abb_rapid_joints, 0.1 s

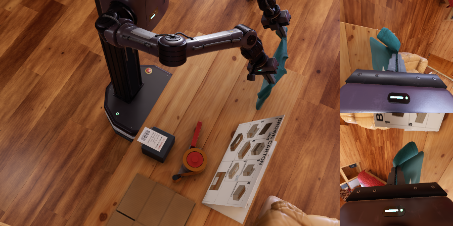R joints 111 8 -116 73 -53 -3 56, 684 8 298, 56 12 -82, -80 -17 -58, 4. L joints 117 44 -119 99 -63 -14 64, 632 249 299, 56 12 -82, 80 17 57, 4. Torso joints 775. Base. Camera 713 -864 1624, -21 36 -91, 86 51 0
T_ROB_R: MoveAbsJ [111.0,8.4,-115.9,73.4,-53.2,-2.9,56.4], vmax, fine, tool0;
T_ROB_R: g_MoveTo 3.8;
T_ROB_L: MoveAbsJ [117.4,44.0,-119.0,98.8,-62.5,-14.3,64.1], vmax, fine, tool0;
T_ROB_L: g_MoveTo 3.8;
Set_torso [774.9];
Set_base [0.0,0.0,0.0];

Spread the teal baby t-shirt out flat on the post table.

T_ROB_R: MoveAbsJ [111.0,8.5,-115.9,73.5,-53.2,-3.0,56.4], vmax, fine, tool0;
T_ROB_R: g_MoveTo 5.4;
T_ROB_L: g_MoveTo 5.1;
Set_base [-0.1,-0.2,0.0];
